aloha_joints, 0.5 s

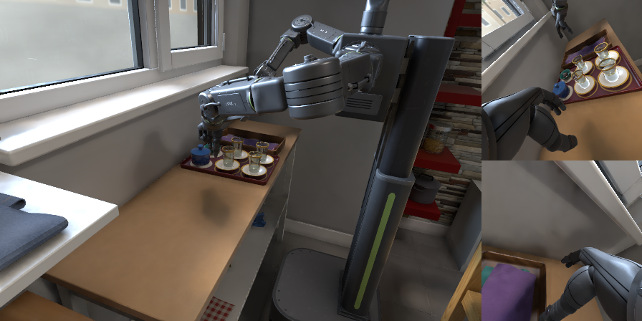R joints 112 39 -137 118 50 -70 127, 508 -217 151, 5 0 -100, 82 -56 4, 81, tips 12 -10 103, 20 89 104, 5 90 105, -8 34 56, -18 33 50. L joints 93 82 -111 117 100 -40 -29, 432 282 160, 0 -1 -100, -57 82 -1, 44, tips 12 -11 105, 20 -68 105, 6 -67 105, -9 -34 55, -18 -33 50. Torso joints 746. Base. Camera 92 1026 514, 29 -86 -43, -94 -34 5
[1.630, 1.430, -1.932, 2.042, 1.754, -0.696, -0.515, 0.54, 0.012, -0.011, 0.105, 0.020, -0.068, 0.105, 0.006, -0.067, 0.105, -0.009, -0.034, 0.055, -0.018, -0.033, 0.050, 1.950, 0.676, -2.398, 2.067, 0.867, -1.227, 2.225, 1.00, 0.012, -0.010, 0.103, 0.020, 0.089, 0.104, 0.005, 0.090, 0.105, -0.008, 0.034, 0.056, -0.018, 0.033, 0.050, 0.746, 0.000, 0.000, 0.000]

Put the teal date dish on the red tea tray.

[1.630, 1.429, -1.933, 2.039, 1.754, -0.696, -0.516, 0.55, 0.012, -0.012, 0.105, 0.020, -0.067, 0.105, 0.006, -0.067, 0.105, -0.009, -0.034, 0.055, -0.018, -0.033, 0.050, 1.961, 1.077, -2.351, 2.140, 0.791, -1.226, 1.897, 1.00, 0.013, -0.011, 0.103, 0.020, 0.089, 0.104, 0.005, 0.090, 0.105, -0.009, 0.034, 0.055, -0.017, 0.033, 0.050, 0.746, 0.000, 0.000, 0.000]
